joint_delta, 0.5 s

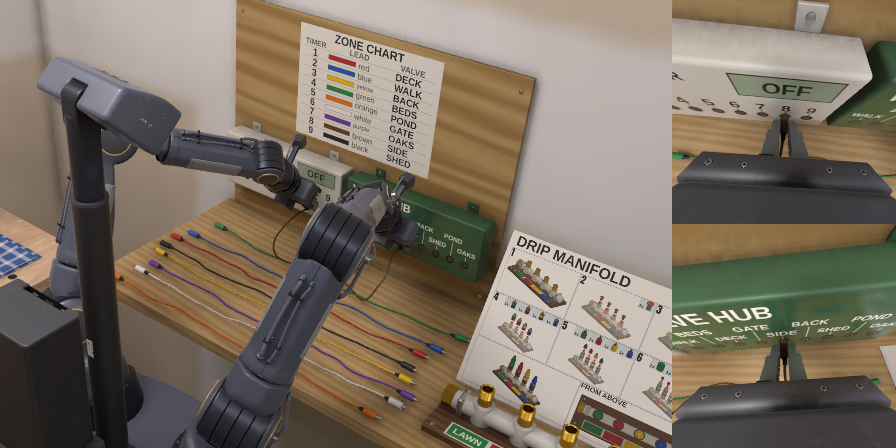R joints -15 22 -1 91 -45 34 38, 616 -172 135, 68 0 -73, 0 -100 -1, 11. L joints -28 29 -2 88 -53 39 54, 615 69 135, 70 0 -72, 0 -100 0, 11. Torso joints 414. Base. Camera -672 -812 1026, 73 46 -52, 57 -82 7

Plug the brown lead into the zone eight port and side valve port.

R500499500502500500500515 L501500501499503505497515 B499500500
